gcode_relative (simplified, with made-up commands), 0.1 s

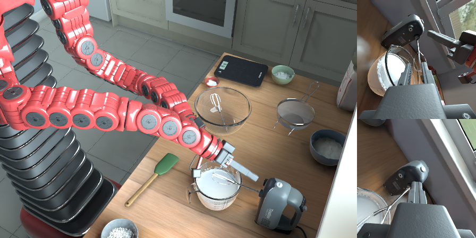R 885 -8 210, 83 17 -53, 51 -62 60, 0. L 742 35 167, 86 -45 -23, -1 -46 89, 21. Camera 993 -648 1093, -33 61 -72, 88 48 0

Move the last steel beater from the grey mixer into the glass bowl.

T1 G91 G1 X0.0 Y-0.3 Z0.0
T2 G91 G1 X-0.2 Y-1.0 Z0.1 A-0.1 B0.0 C0.1 S20.9
